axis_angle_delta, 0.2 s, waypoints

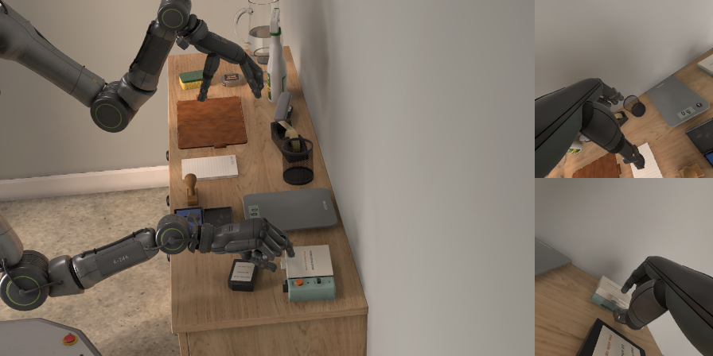R 777 -316 48, 64 -5 -77, 76 -6 64, 20, tips 17 30 147, 18 82 149, 7 52 88, -11 48 79, -25 47 71. L 706 70 271, 0 0 -100, -100 0 0, 114, tips 18 13 147, 25 -124 148, 5 -124 149, -15 -125 145, -33 -123 122. Camera 642 -1888 1244, 6 85 -53, 99 -10 -4

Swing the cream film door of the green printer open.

right position: 0.3 0.0 -0.1; thumb: 0.0 0.0 0.0; index: -0.1 -0.1 0.0; middle: 0.0 0.0 0.0; ring: 0.0 0.0 0.0; little: 0.0 0.0 -0.1
left position: 0.0 0.0 0.0; rotation: -0.79 -0.60 0.14 0.1
